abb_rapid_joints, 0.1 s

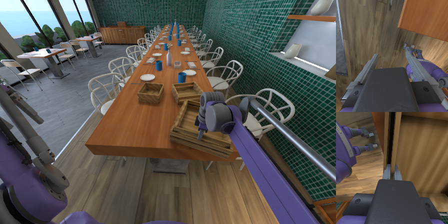R joints -5 -5 89 0 86 -67, 388 -142 73, 0 0 -100, 95 -31 0, 8. L joints 53 16 50 4 88 -34, 278 526 271, 0 0 -100, 34 -94 0, 80. Torso joints 329. Camera 40 4 566, 74 4 -67, 5 -100 0
T_ROB_R: MoveAbsJ [-5.1,-5.0,89.2,-0.4,86.0,-66.5], vmax, fine, tool0;
T_ROB_R: g_MoveTo 7.9;
T_ROB_L: MoveAbsJ [53.4,15.9,49.9,3.5,87.5,-33.7], vmax, fine, tool0;
T_ROB_L: g_MoveTo 80.0;
Set_torso [329.2];

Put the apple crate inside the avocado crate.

T_ROB_R: MoveAbsJ [-5.5,-5.7,91.3,-1.0,84.7,-66.1], vmax, fine, tool0;
T_ROB_R: g_MoveTo 0.0;
T_ROB_L: MoveAbsJ [53.5,15.8,49.9,3.5,87.6,-33.8], vmax, fine, tool0;
